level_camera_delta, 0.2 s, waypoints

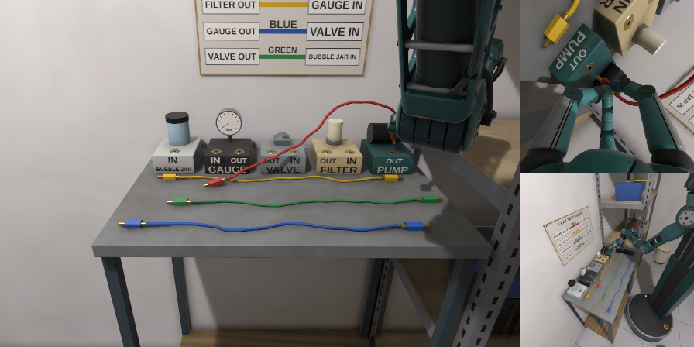R 326 276 774, -28 57 77, -24 -82 52, 1, tips 0 0 147, 11 7 152, -11 6 152. Base. Camera 384, 0 45 90, 100 0 0

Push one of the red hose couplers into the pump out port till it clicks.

R500505500502502503503t500506496i478487484m522487485 B500500500
